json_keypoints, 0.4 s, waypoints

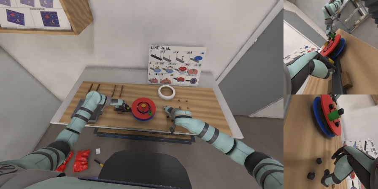R 428 -150 40, 25 -31 -92, 77 64 0, 23, tips 13 15 91, 13 64 91, 5 37 62. L 442 162 40, 8 -28 -96, -25 93 -29, 0, tips 12 -40 102, 18 -43 106, 3 -42 104. Base. Camera 93 6 658, 61 6 -79, 8 -100 -1
{"right": {"points": [397.3, -113.4, 150.6, 411.1, -163.9, 40.5, 444.4, -136.3, 40.4], "thumb": [13.3, 14.5, 90.5], "index": [13.3, 64.3, 91.4], "middle": [4.9, 36.5, 61.8]}, "left": {"points": [431.7, 194.9, 154.8, 439.2, 171.0, 37.0, 444.1, 152.5, 42.7], "thumb": [12.0, -39.8, 101.8], "index": [18.2, -43.0, 105.8], "middle": [3.5, -41.7, 103.9]}, "base": [0.0, 0.0, 0.000]}

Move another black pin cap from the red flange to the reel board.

{"right": {"points": [384.1, -77.2, 127.4, 399.5, -152.2, 32.5, 438.0, -131.4, 32.3], "thumb": [13.1, 14.0, 90.7], "index": [12.8, 65.0, 91.4], "middle": [4.7, 36.6, 62.2]}, "left": {"points": [431.9, 193.5, 140.2, 437.8, 170.5, 22.2, 442.7, 151.9, 27.7], "thumb": [13.4, -43.8, 100.4], "index": [17.0, -34.8, 102.7], "middle": [3.8, -37.9, 103.2]}}
